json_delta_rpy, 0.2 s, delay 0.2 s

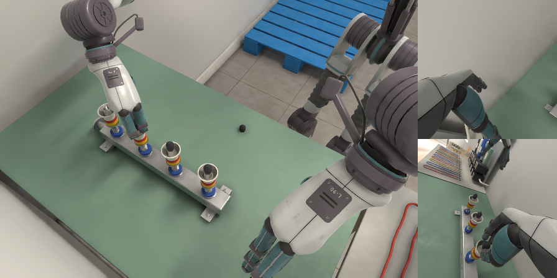R 756 -199 192, 1 0 -100, 33 94 0, 23, tips 21 36 153, 34 80 155, 9 79 154. L 729 242 324, 0 0 -100, -100 0 0, 119, tips 21 13 152, 30 -130 154, 6 -130 154. Base. Camera 900 271 794, -35 -43 -83, -77 64 -2

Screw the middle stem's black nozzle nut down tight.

{"right": {"position": {"x": -0.3, "y": 0.1, "z": -0.7}, "rotation": {"roll": 0.3, "pitch": 0.4, "yaw": 13.9}, "grip": 0.09, "thumb": {"thumb_x": 0.1, "thumb_y": 1.4, "thumb_z": 0.0}, "index": {"index_x": 0.0, "index_y": -3.0, "index_z": 0.1}, "middle": {"middle_x": 0.0, "middle_y": -1.7, "middle_z": -0.7}}}
